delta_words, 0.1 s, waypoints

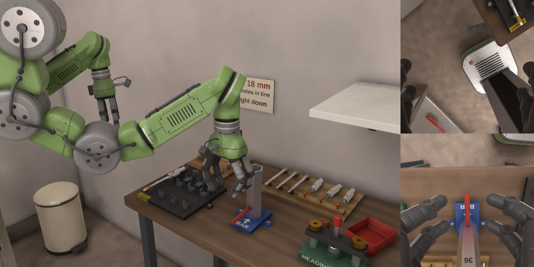R 50 441 745, 0 100 0, -76 0 65, 46, tips 18 -31 146, 18 31 146, -18 31 146, -18 -31 147. L -313 388 1098, 9 99 -5, 23 -7 -97, 126, tips 18 74 147, 18 -74 147, -18 -74 147, -18 74 147. Base. Camera 603, -1 37 93, 100 4 0

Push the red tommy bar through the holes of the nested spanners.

R left 1 up 1 near 1 tipaway 0 open 1t500501500i500500500m500500500r500500499 L away 1 tipaway 0 B499500500
